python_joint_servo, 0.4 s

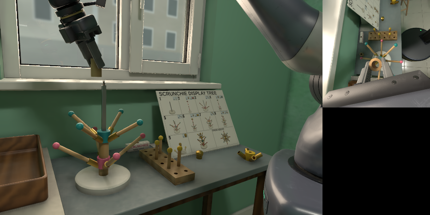R joints -15 55 34 -27 104 -67, 637 50 367, -10 -49 -86, -98 20 0, 29. Torso joints 528. Camera 178 499 357, 47 -87 -17, -87 -48 5
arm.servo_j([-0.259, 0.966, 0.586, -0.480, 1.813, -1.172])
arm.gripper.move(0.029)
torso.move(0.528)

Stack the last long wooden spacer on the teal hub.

arm.servo_j([-0.265, 0.981, 0.568, -0.477, 1.818, -1.168])
arm.gripper.move(0.000)
